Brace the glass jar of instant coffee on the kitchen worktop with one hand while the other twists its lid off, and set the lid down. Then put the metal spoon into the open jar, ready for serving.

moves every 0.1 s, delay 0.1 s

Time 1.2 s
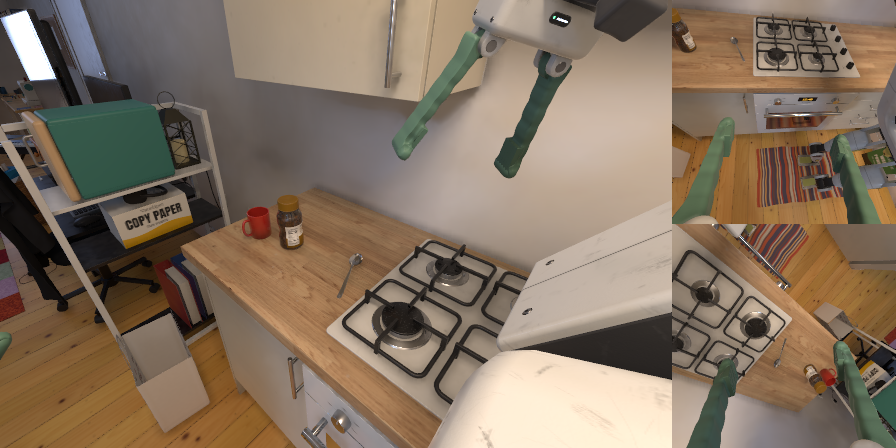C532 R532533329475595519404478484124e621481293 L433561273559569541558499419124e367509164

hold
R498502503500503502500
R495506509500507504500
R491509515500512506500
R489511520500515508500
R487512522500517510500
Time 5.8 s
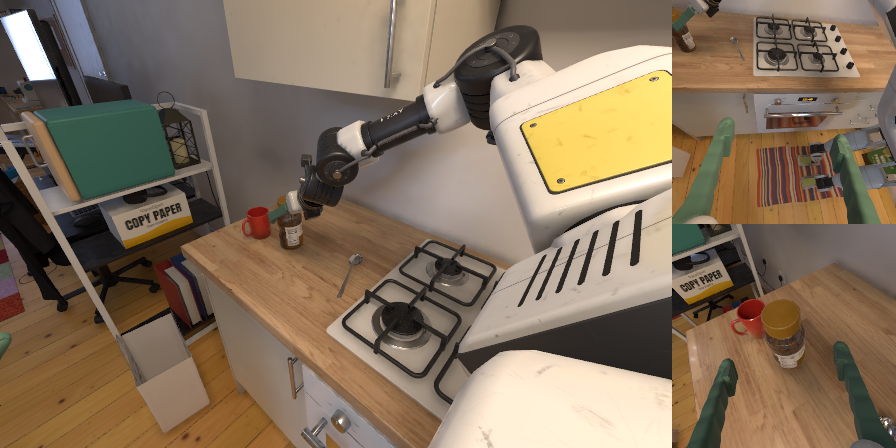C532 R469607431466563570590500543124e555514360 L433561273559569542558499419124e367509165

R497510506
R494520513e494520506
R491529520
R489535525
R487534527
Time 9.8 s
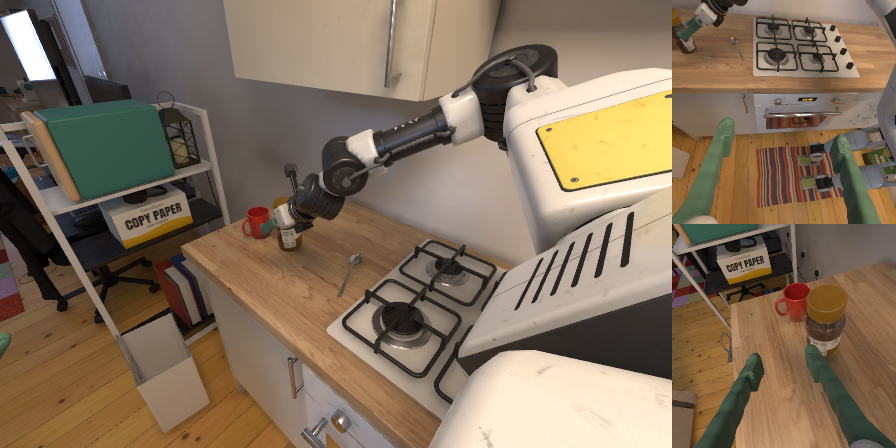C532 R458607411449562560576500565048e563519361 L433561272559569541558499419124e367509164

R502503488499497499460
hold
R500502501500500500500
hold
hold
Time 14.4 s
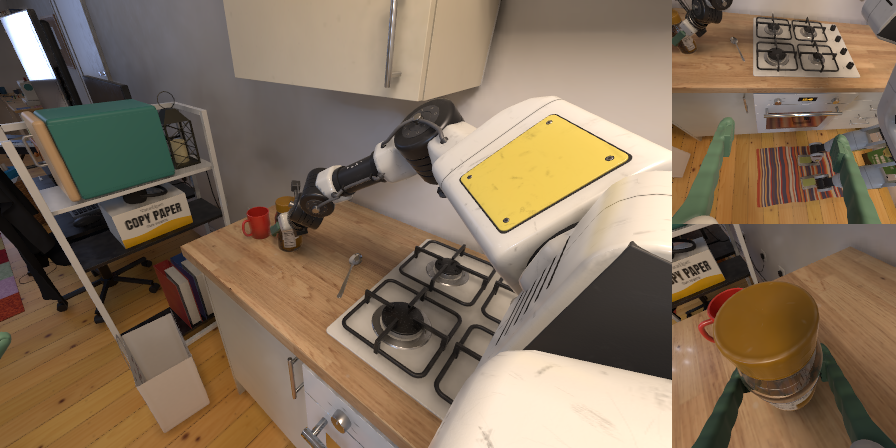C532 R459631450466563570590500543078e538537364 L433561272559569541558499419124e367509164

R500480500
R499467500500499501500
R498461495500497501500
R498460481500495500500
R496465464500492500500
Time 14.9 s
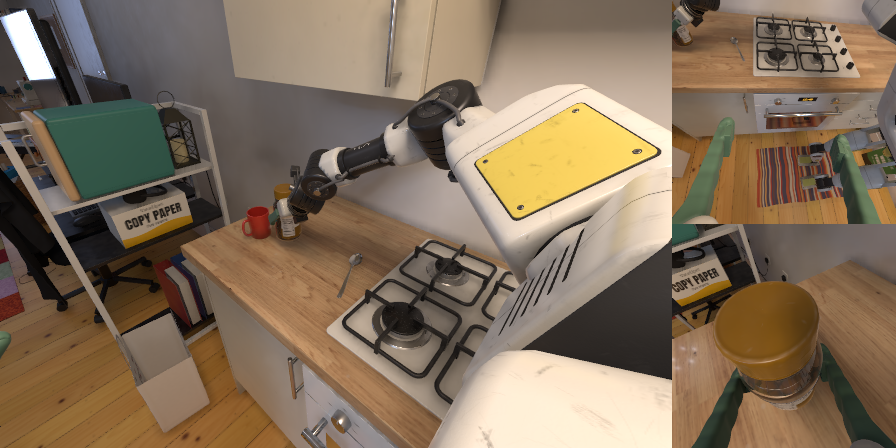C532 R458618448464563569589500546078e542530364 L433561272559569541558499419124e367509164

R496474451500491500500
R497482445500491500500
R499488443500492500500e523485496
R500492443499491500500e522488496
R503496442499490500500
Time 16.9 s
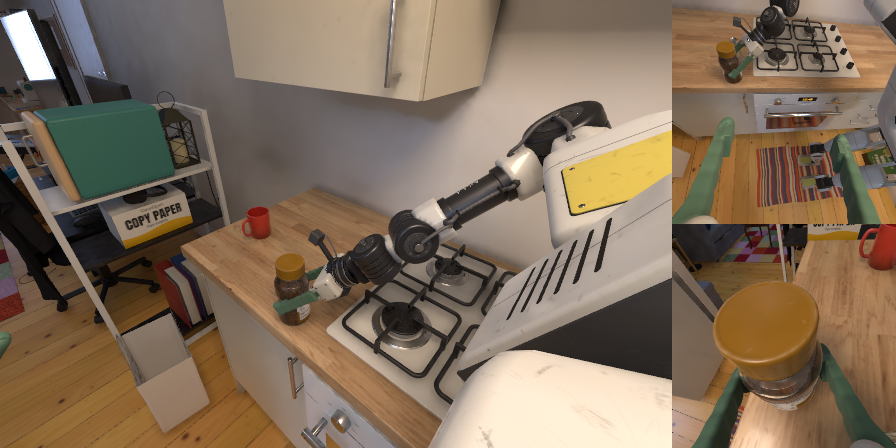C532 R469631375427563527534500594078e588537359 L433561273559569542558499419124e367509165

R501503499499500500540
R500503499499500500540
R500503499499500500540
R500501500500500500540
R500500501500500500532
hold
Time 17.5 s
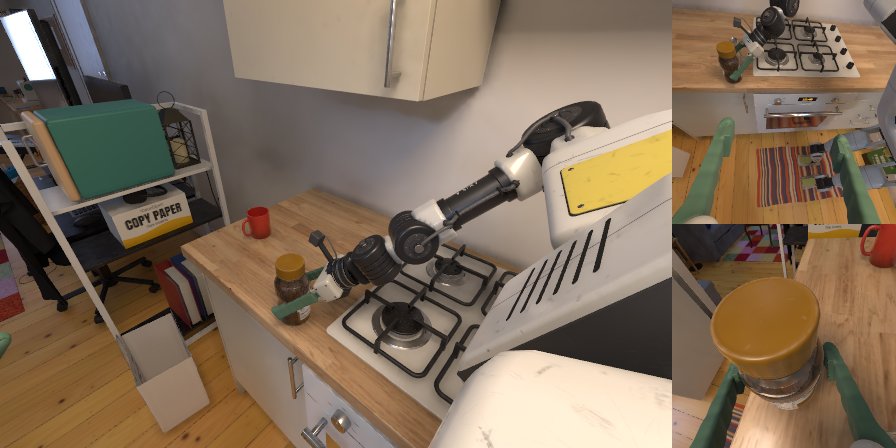C532 R469632375427563527534500594105e588537359 L433561272559569541558499419124e367509164

hold
hold
R501498500 L500501501
R503486498 L501503504499496503500
R506471497 L502506508498492507500
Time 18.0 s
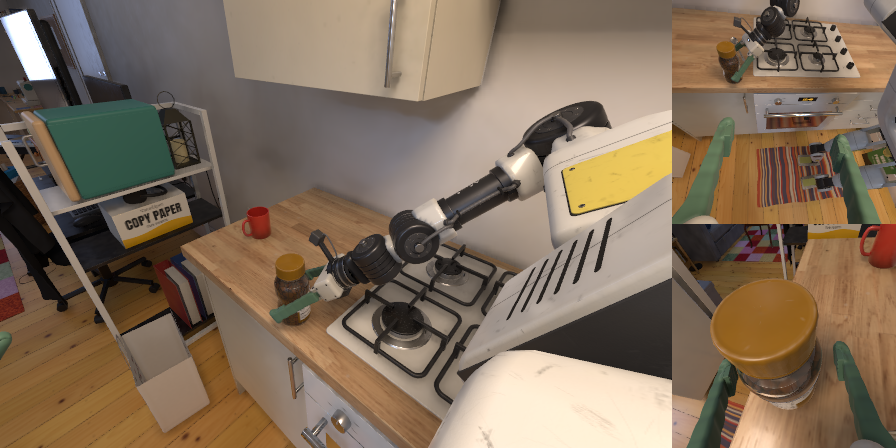C532 R470631375427563526534500594124e588537359 L433562273559569542559499419124e367509164

R511458495500501500500 L504507510497489511500
R514453492499501499500 L504507512497487513500
R515451490496503496500 L503506511497486513500
R516452490493505493500 L501504509498487513500
R517452490492506491500e503483496 L500503508498487514500
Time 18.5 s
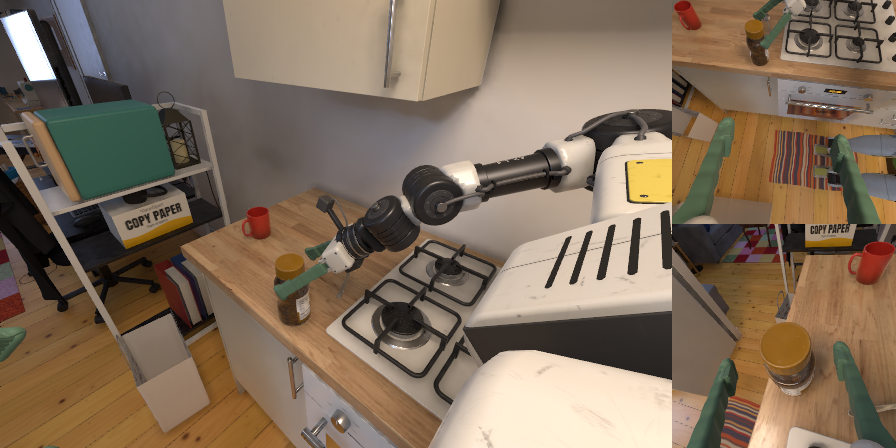C532 R476608371430566526537503593124e603537351 L435565278534581548574508434124e372499173

R517452490491508490500 L500502508499486514500e523475529
R516455492490510489500 L502502509500486514500e523481533
R512460495490511488500 L503503512501486514500e525486540
R504470499490511488500 L507507522504487513500e530487547
R497480502490511488500 L511512533507489511500
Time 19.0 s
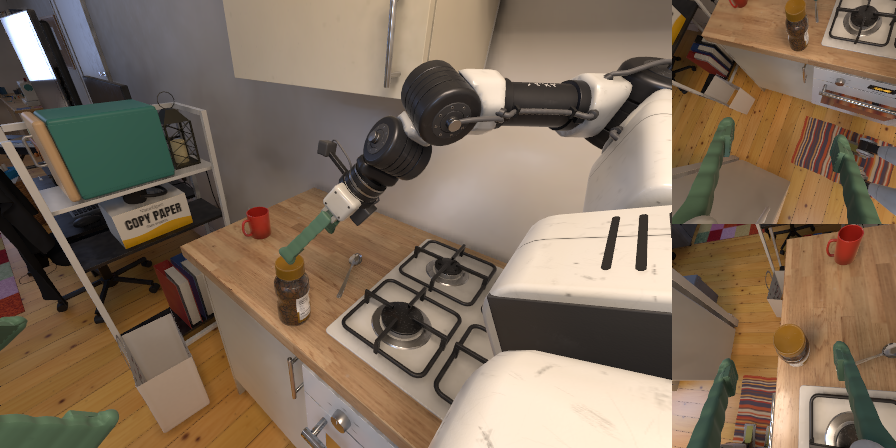C532 R484585367446581524552510585124e600521350 L436566284500585552584528454124e384488189

R492491506489511487500 L515518542509492506500
R488499508490511487500 L517522547510496501500
R484505509490511488500 L518525548511499496500
R482509509490511488500 L517527548512501494500e499533532
R484512509491511488500 L517528547512502492500e494539527
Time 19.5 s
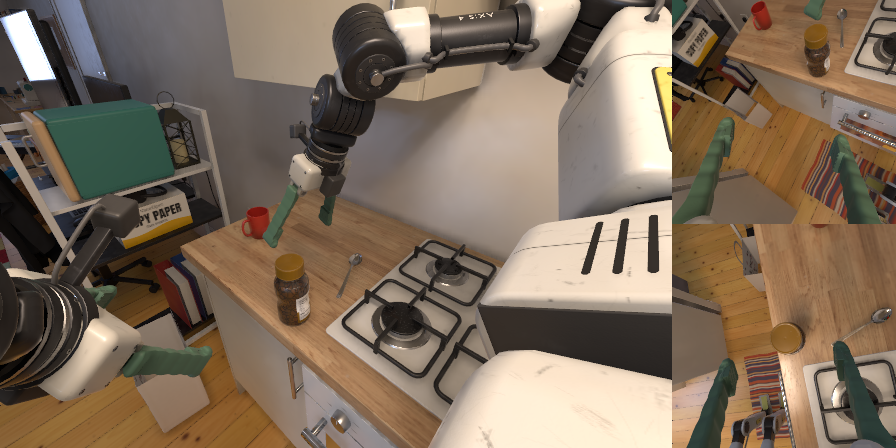C532 R478583370470594516571511570124e576498350 L444577307491576565587537468124e396491213

R486514509492510488500 L518528547512503490500e488547523
R490514508492510488500e448498502 L519530546512504488500e483555518
R492512506492510488500e451505503 L518531546513505487500e481561513
R495511502493509489500e459507501 L516532543513506486500e480567508
R497507500495507492500 L514531540513506485500e482569503
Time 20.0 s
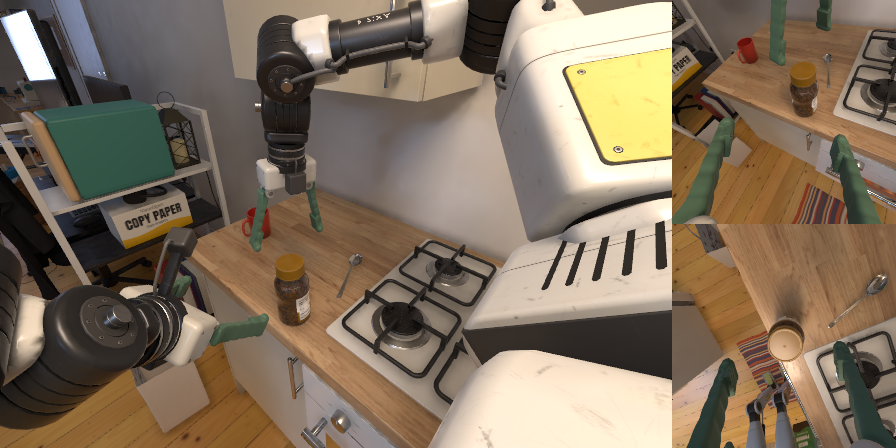C532 R472590374494600504584503554124e548494351 L454593331509561579591527469124e392516226

R500504500 L513530535513506484500e486569500
R501500500499501498500 L512528531514505484500e491567498
L511528526513505484500
R500500500500500500500 L508527522513506484500
L504523516511505487500
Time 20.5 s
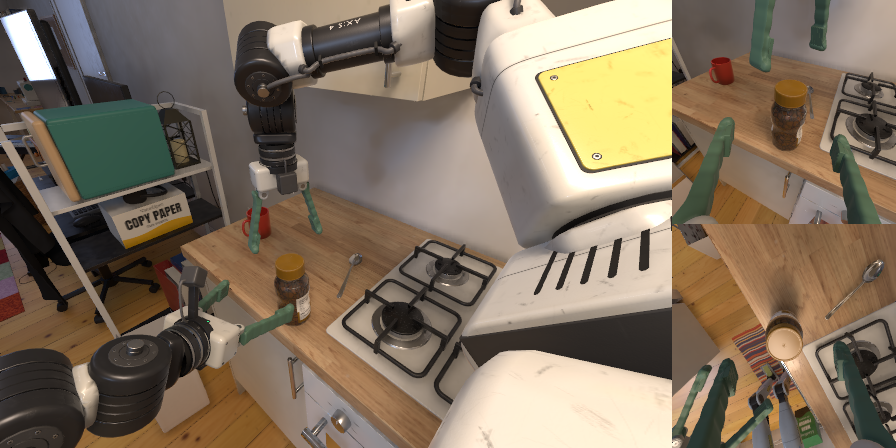C532 R472591374501600500587500550124e539495350 L461608348530538587593508464124e387549228

L502517509509503490500
L501509504506502494500
hold
hold
hold
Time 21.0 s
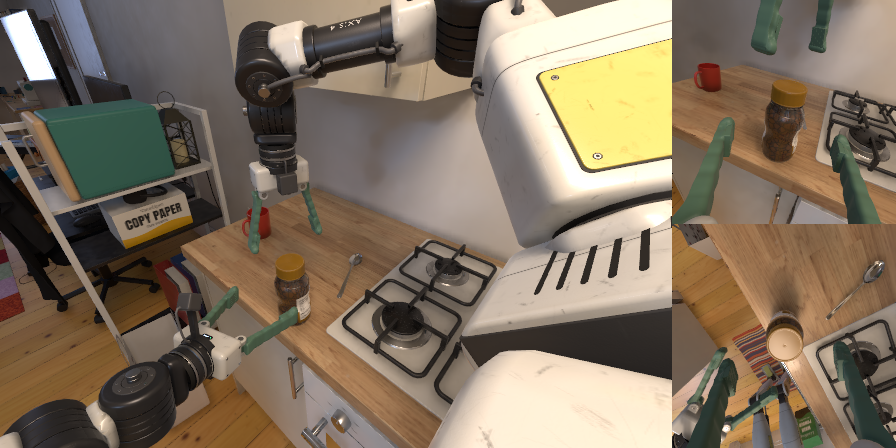C532 R472592374500600500587500550124e539495350 L463614352538525589592500460124e389566226

hold
hold
L505510511500500500488
L511520523
L516528534
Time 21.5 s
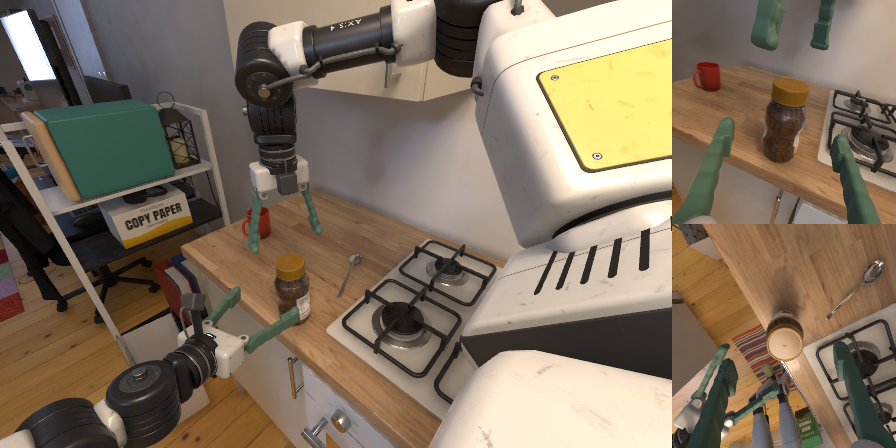C532 R472591374500600500587500550124e540495351 L464617355539525589592500460124e391568227

L517529540
L517524539
L515517533
L512510525
L508507519
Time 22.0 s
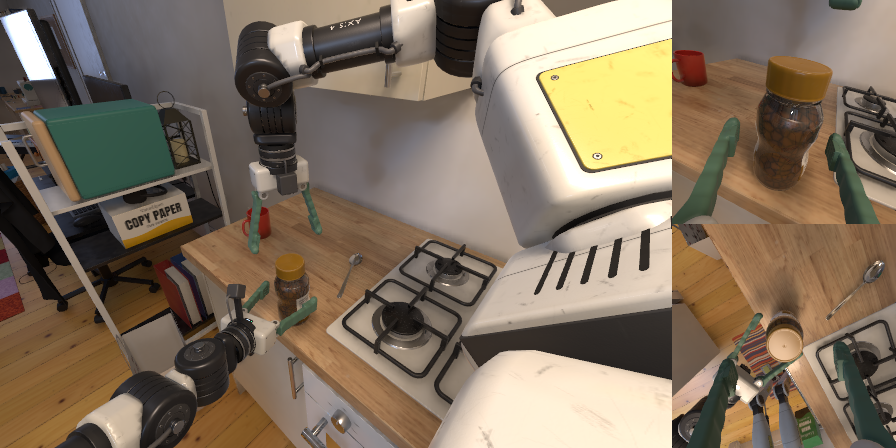C532 R472592374500600500587500550124e539495350 L472629373539525589592500460112e412578239

L504504511
hold
hold
L500499499500500500460
L500499500500500500460
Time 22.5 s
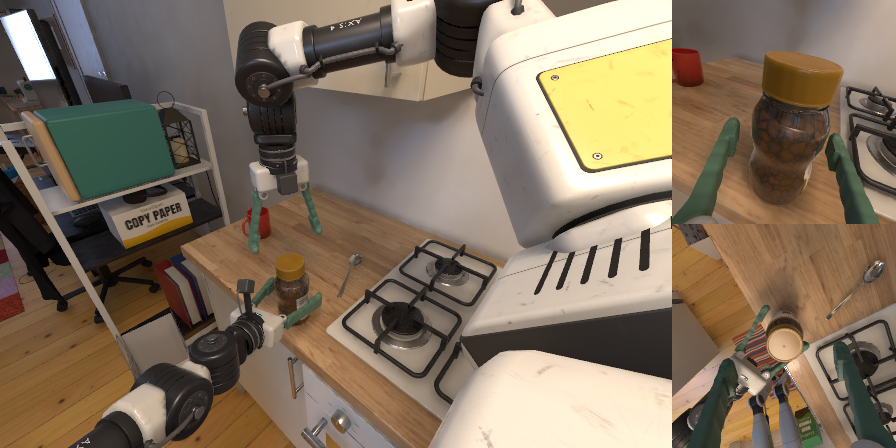C532 R472592374500600500587500550124e539495350 L474630377538525589592500460112e420580242

L500500500500500500460
L500500500500500500460
L500500500500500500460
L499500500500500500460
L499500500500500500490
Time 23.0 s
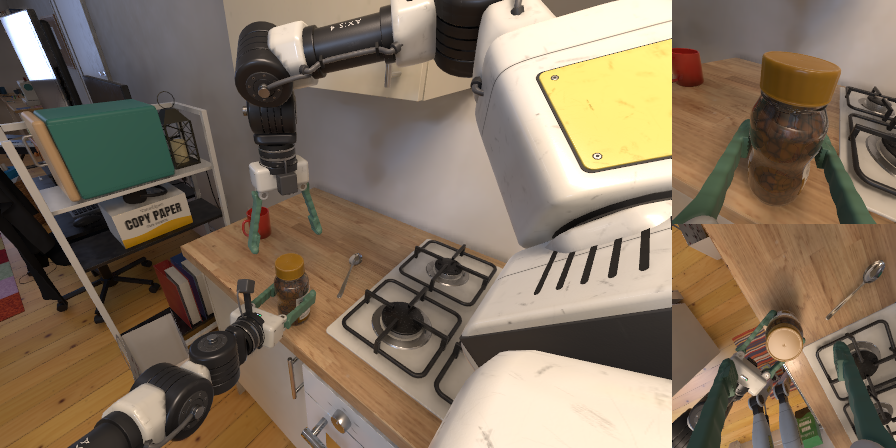C532 R472592374500600500587500550124e539495350 L474630377539525589592500460076e419580242

L499500500500500500490
L499500500500499500490
hold
L500500500500500500500
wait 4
R500515500500500500468
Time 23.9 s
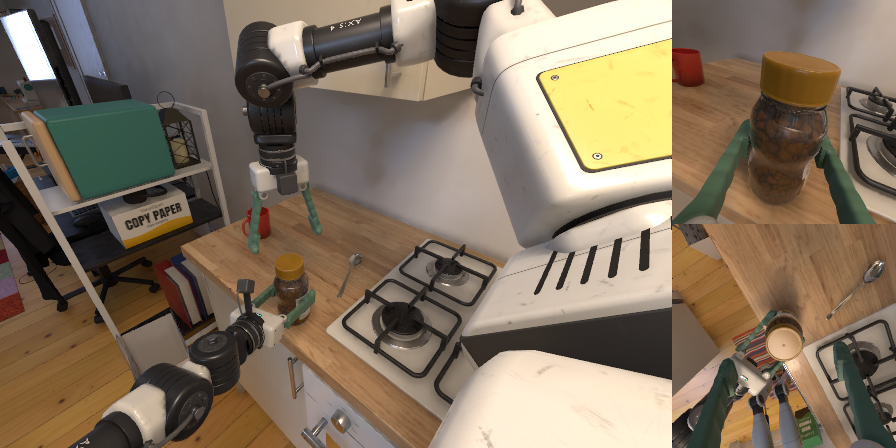C532 R472592374500600500587500550124e539495350 L474630377538525589592500461075e419580242

R500529500
R500536500
R499533500e499521511
R500528500e503523512
R501520500e502518509
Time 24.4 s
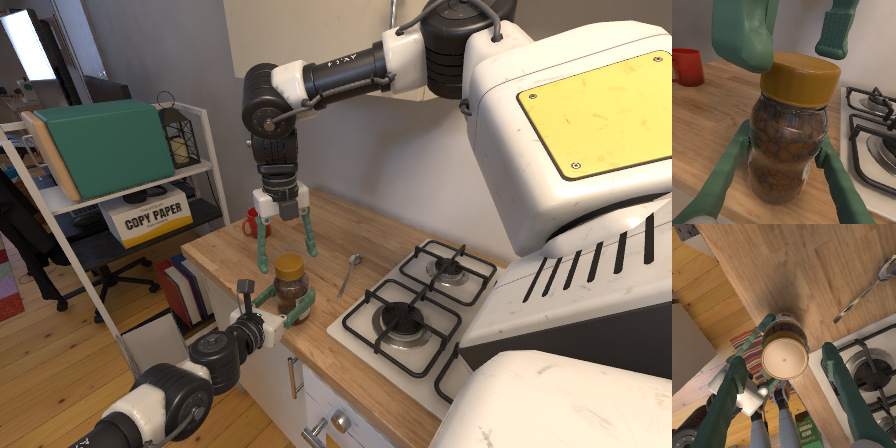C532 R472606374501600500587500550092e538502354 L474630377538525589592500461075e419580242

R500510500
hold
R500500500
R500500500500500500460
R500501500500500500460
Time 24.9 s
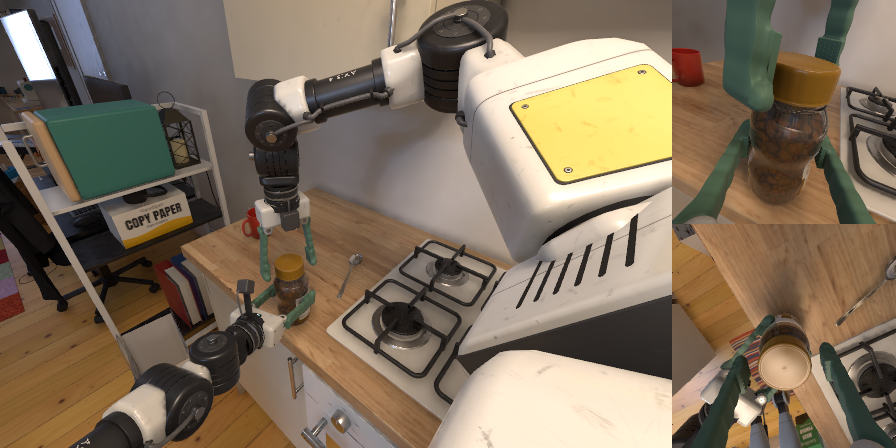C532 R472610374500600500587500550092e539507357 L474630377538525589592500461075e419580242

R500500500500500500460
R500500500500500500460
R500500500500500500460
R500500500500500500460
R500500500500500500490
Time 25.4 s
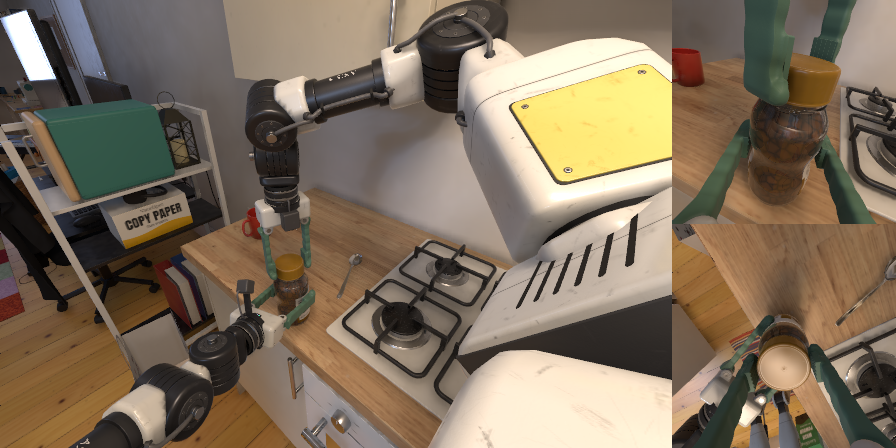C532 R472610374500600500587500550063e538507356 L474630377538525589592500461075e419580242

R500500500500500500490
R500500500500500500490
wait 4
R500500500500479500500
R500500500500459500500
R500500500500449500500
R500500500500448500500
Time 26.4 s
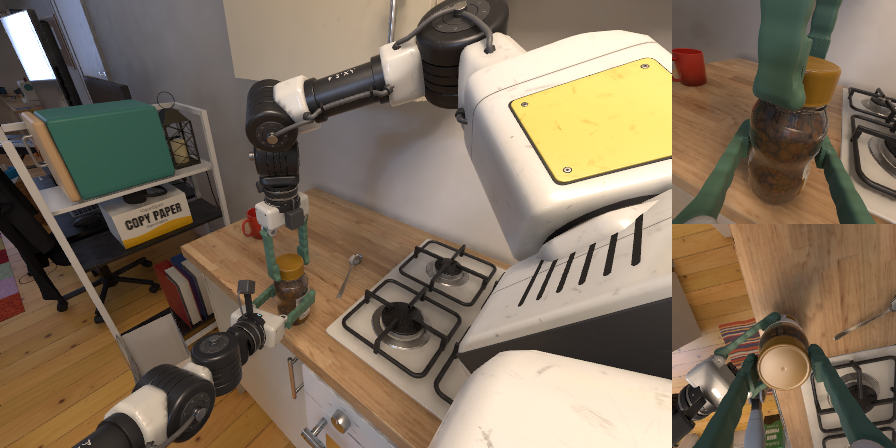C532 R472610374500600500563500578063e538506356 L474630377537525590592500462075e419581242

R500500500500448500500
R500501500500449500500
R500501500500449500500
R500501500500448500500e498492495
R500501500500448500500
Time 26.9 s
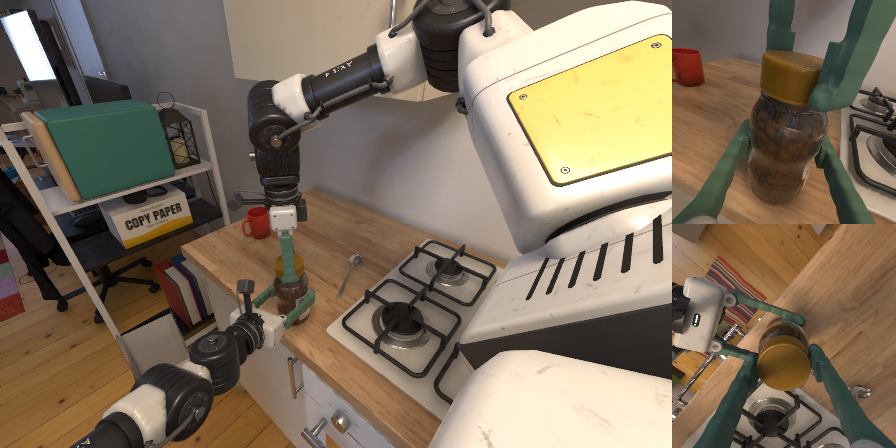C532 R472610374500600500474500596063e536500353 L474630377538525589592500461075e419580242

R500501500500450500500e497496497
R500501500500451500500e499499499
R500501500500452500500e500500500
R500501500500452500500e499502501
R500502500500452500500e499502501
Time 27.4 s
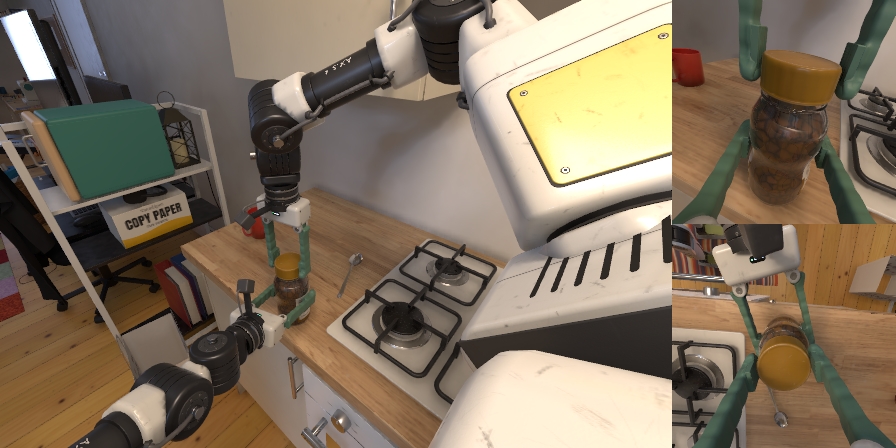C532 R472610374500600500408500538063e535497351 L474630377538525589592500461075e419580242

R500502500500452500500e499502501
R500502500500451500500e499502501
R500502500500451500500e499502501
R500502500500452500500e499501500
R500502500500452500500e499501500
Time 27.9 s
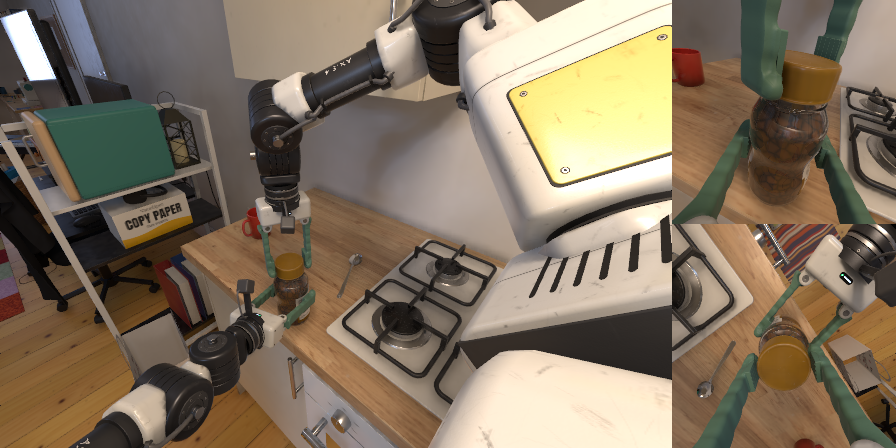C532 R472610374500600500412500452063e535498351 L474630377538525589592500461075e419580242

R500502500500452499500e499502501
R500502500500452500500e499502501
R500502500500452500500e499500500
R500503500500451500500e499500500
R500503500500451500500e499502501
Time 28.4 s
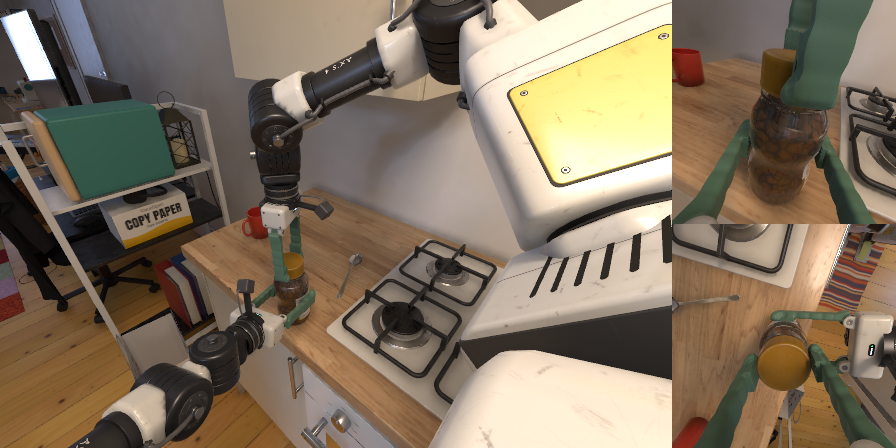C532 R472610374500600500481500402063e535497351 L474630377538525589592500461075e419580242

R500503500500452500500e499502501
R500503500500452500500e500502501
R500503500500452500500e499502501
R500503500500452500500e499502501
R500503500500452500500e500502501
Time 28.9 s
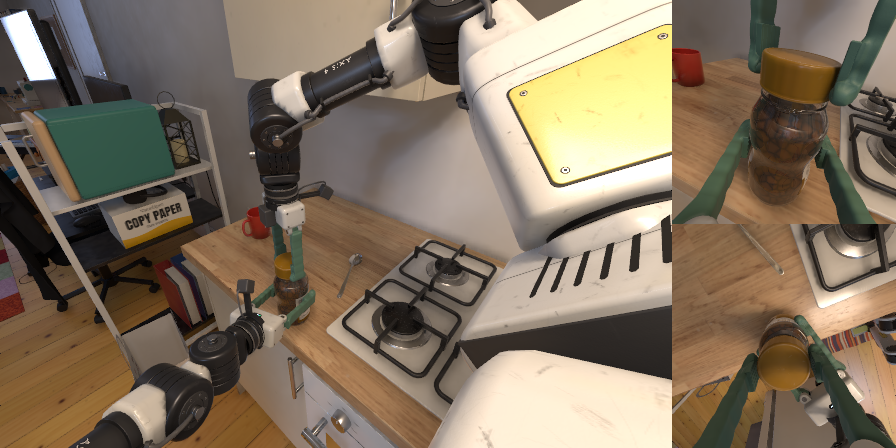C532 R472610374500600500564500423063e535497351 L474630377538525589592500461075e419580242

R500500500500464500500e501502501
R500496500500483500500
R500494500e503500501
R500496500e502502502
hold
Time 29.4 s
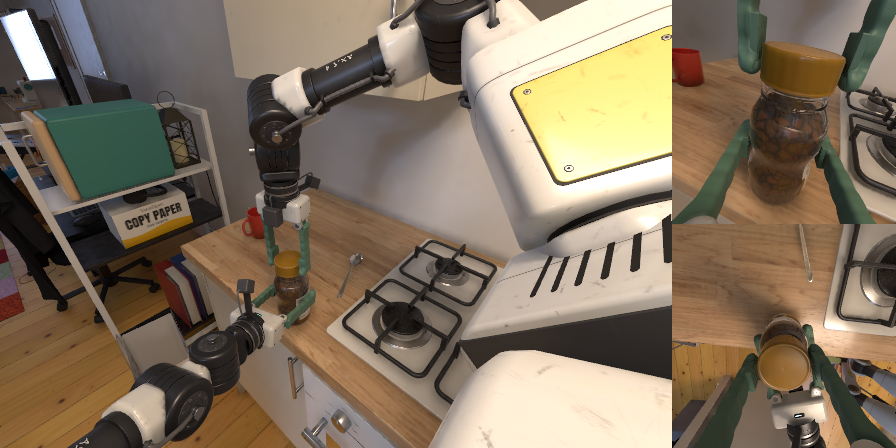C532 R472608374500600500590500456063e536497351 L474630377538525589592500460075e419580242

hold
R500499500
R500491500e503499500
R501482500e506500501
R502470501e508496499
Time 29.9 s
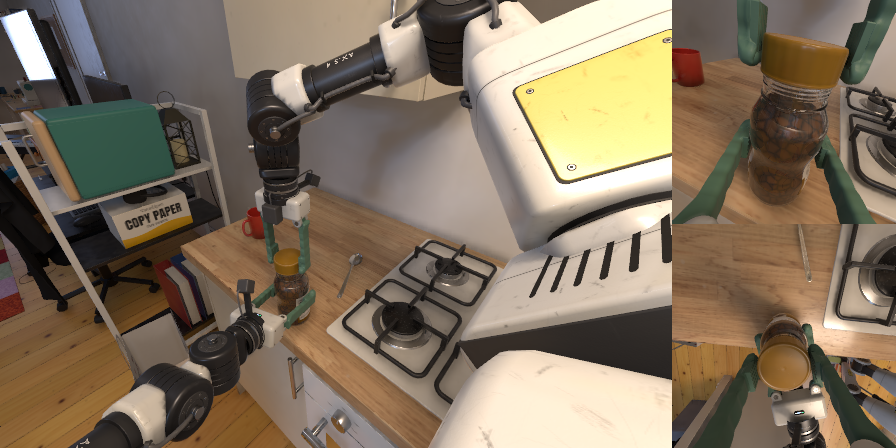C532 R472605374500600500590500456063e537498351 L474630377538525589592500460075e419580242

R504463504500501500500e507489495
R513466514500508499500e510488495
R523478524500515499500
R529496534500518500500
R530512540500518500500
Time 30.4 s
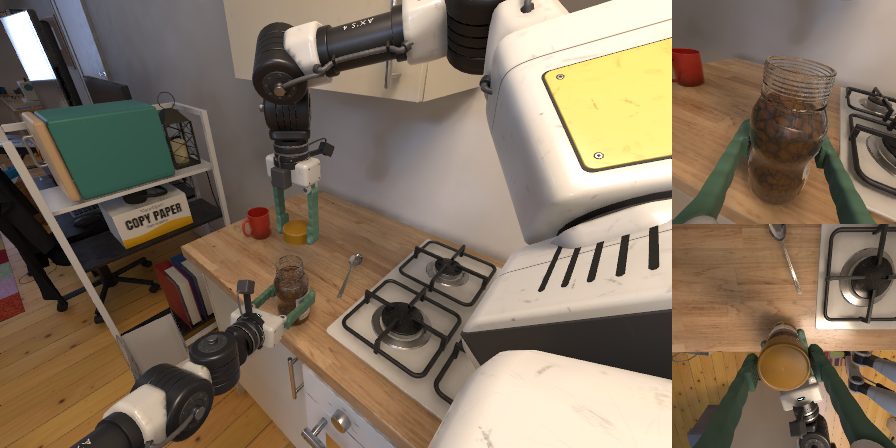C532 R479591381500600500582500443063e543494351 L474630377538525589592500461075e420581242

R523526542500518499500
R514535540501517499500
R504541537502516500500e488533515
R496545533502515500500e483539515
R491549527501514500500
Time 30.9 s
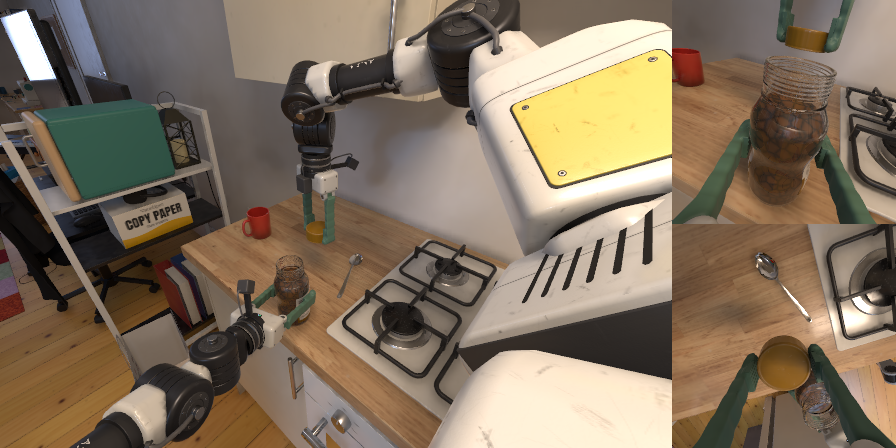C532 R487607402500600499561499420063e543505356 L474630377538525589592500461075e419580242

R487551522501512501500
R487553517501511501500
R489553513501509500500
R492548508501505500500
R495540504
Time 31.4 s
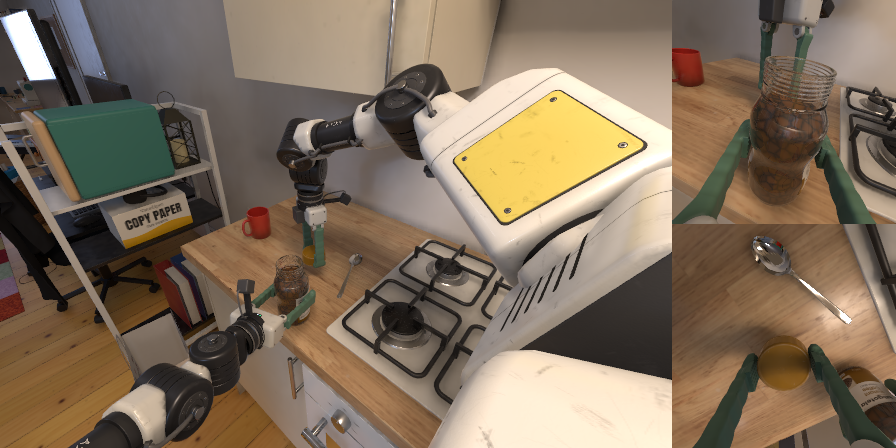C532 R482634411501600499543498410063e529525360 L474630377538525589592500461075e419580242

R497530502
R498521500501500501500
R499511500e502509502
R500504500e503505501
hold
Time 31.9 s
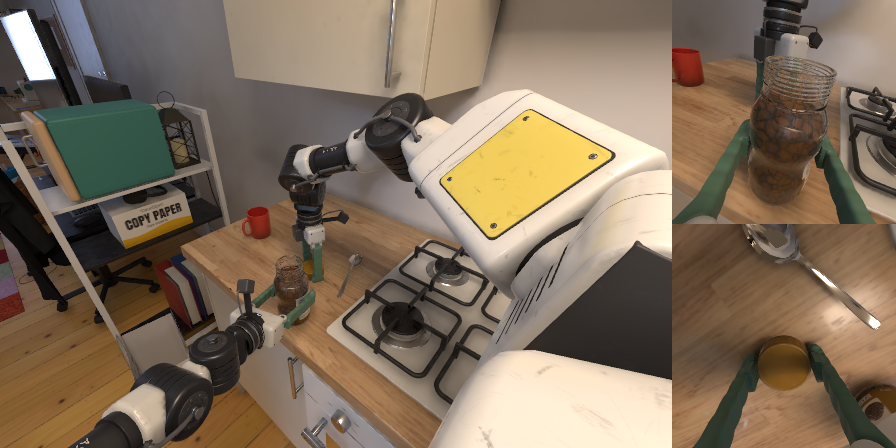C532 R481645412500600500543500410063e526535361 L474630377538525589592500461075e419580242

hold
R500501500500500500527
hold
hold
hold
hold
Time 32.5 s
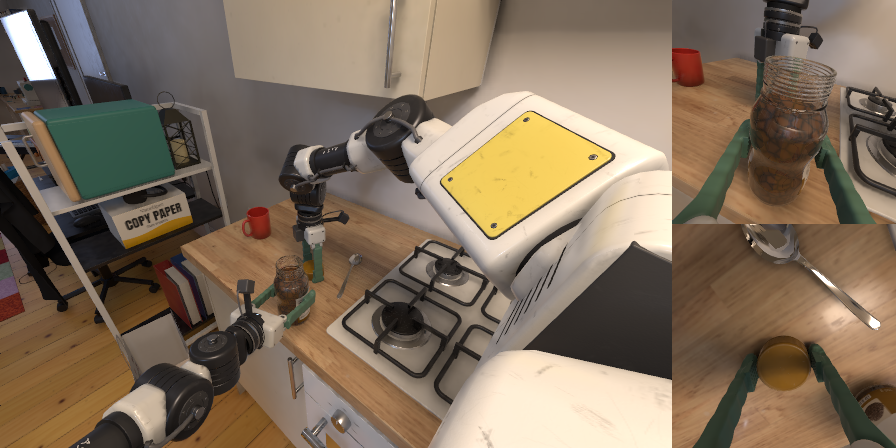C532 R481646412500600500543500410070e526535361 L474630377538525589592500461075e419580242

hold
R500498500
R500490500
R500480500
R500470499
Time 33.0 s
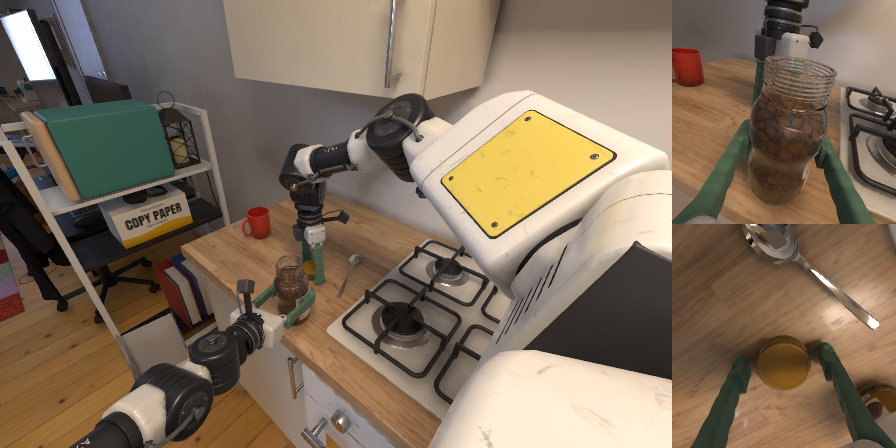C532 R481644412500600500543500410090e526534361 L474630377538525589592500461075e419580242

R501464497500499499460
R503461494501495497460
R505463491503490495460e506471495
R509472488504486493462e506476495
R512481486504484492500
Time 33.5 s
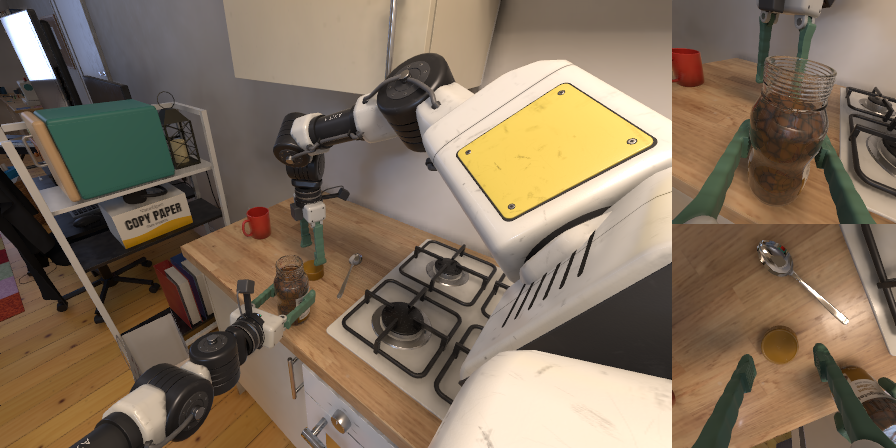C532 R482626410503600503549501413070e530520359 L474630377538525589592500460075e419580242

R514488486504484492500
R516494487504483493500
R520497491504483493500
R523498495504483494500
R525499500505483495500
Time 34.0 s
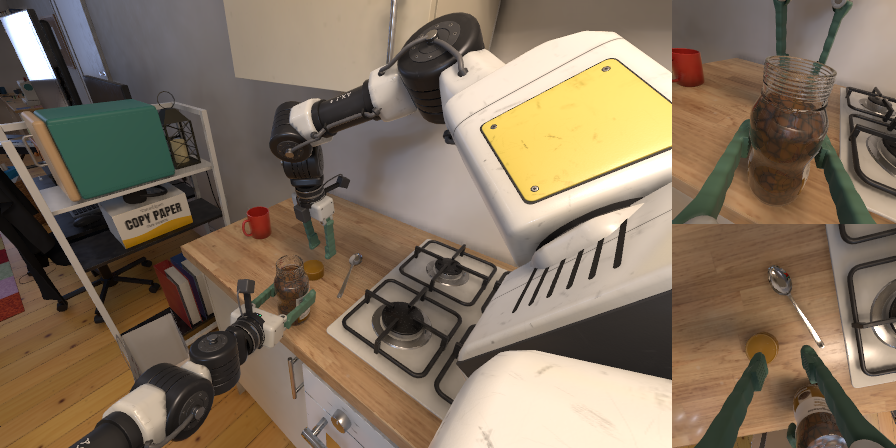C532 R490620404513598514573500432045e535510357 L474630377538525589592500460075e419580242

R525501504506483496500
R525506506507484496500
R522511507507484497500
R516515505506487497500e517506504
R509515502505490498500e509508504
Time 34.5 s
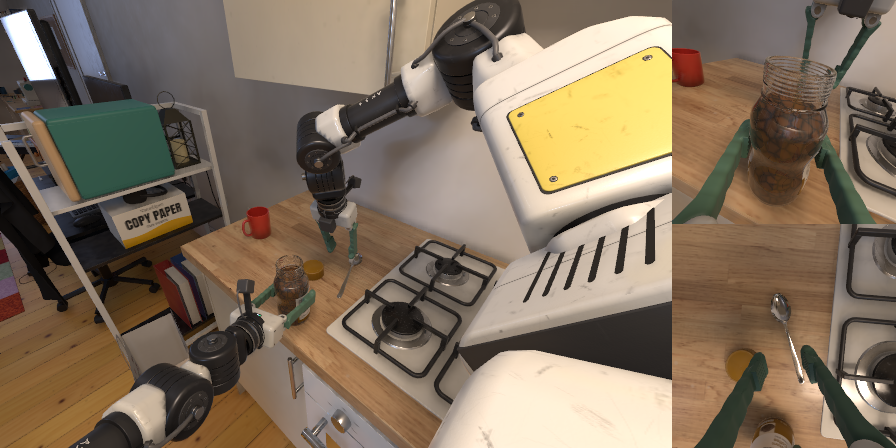C532 R503622405514594530591500458045e547506357 L474630377538525589592500460075e419580242

R504510500
hold
R500500500
hold
R500503501500500500485
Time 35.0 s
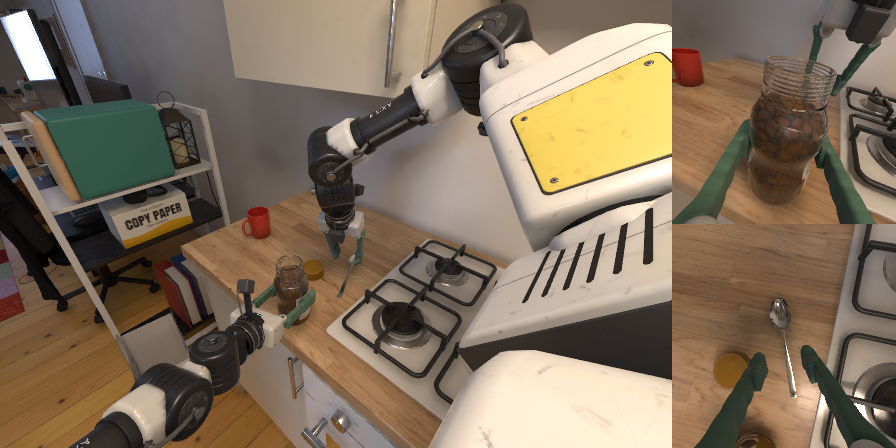C532 R506626406513593535594500466045e549509358 L474630377538525589592500461075e419580242

R501515503
R502529505
R502538504500499500500
R500538503
R500531502
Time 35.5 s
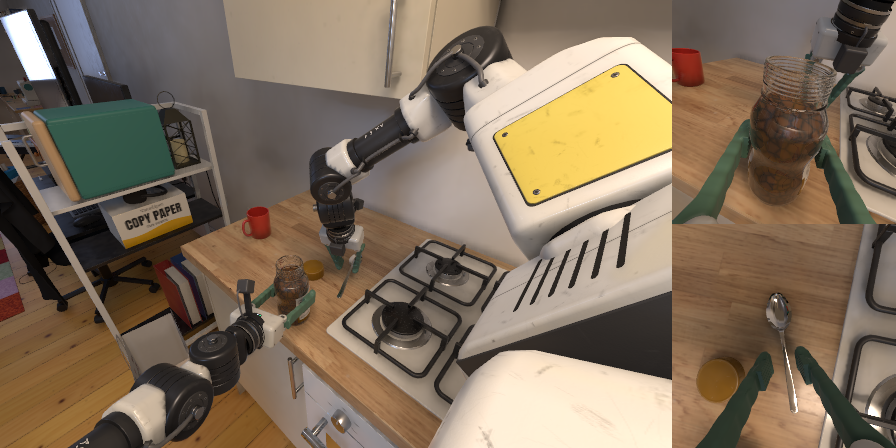C532 R506639407513593535594499466030e546514360 L474630377538525589592500461075e419580242

R500522501
R500511500
R501506499
hold
hold
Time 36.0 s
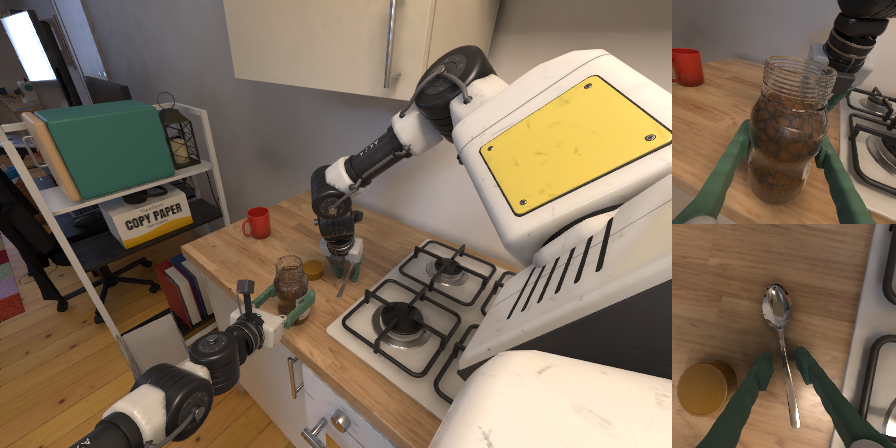C532 R506645408513593536594500466029e543520362 L474630377538525589592500461075e419581243

R500506499500500500490
R500506499500500500490
R500506499499500500490
hold
R501506500500500500490
R501505500500500500478
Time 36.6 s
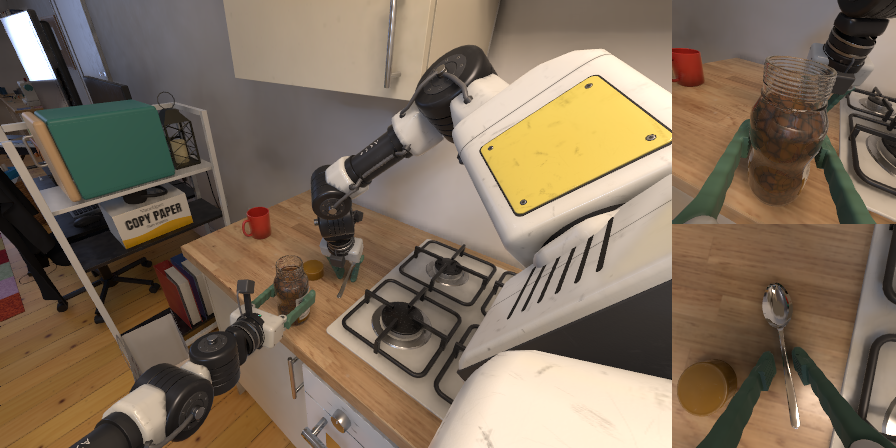C532 R506645408513593535594500466021e543520362 L474630377538525589592500461075e419580243

hold
hold
R501504501
hold
R501500501
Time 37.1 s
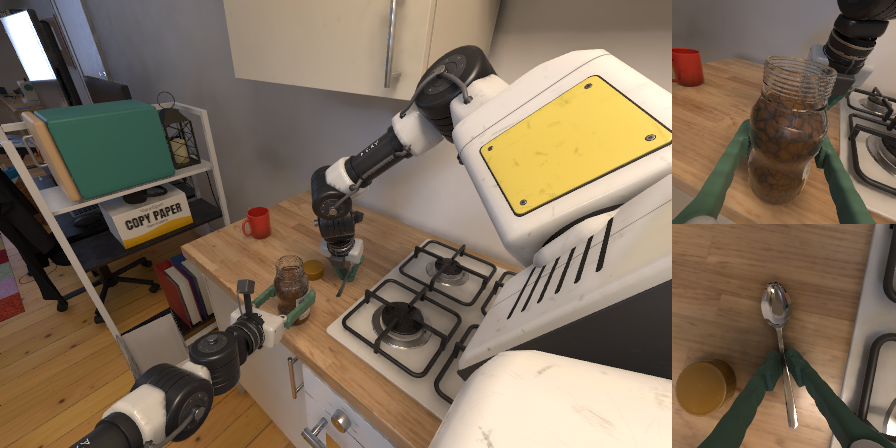C532 R506646408513593535594500466007e543520362 L474630377538525589592500460075e419580242

R501492501e505498500
R500485501
R500481500
R500485499
hold
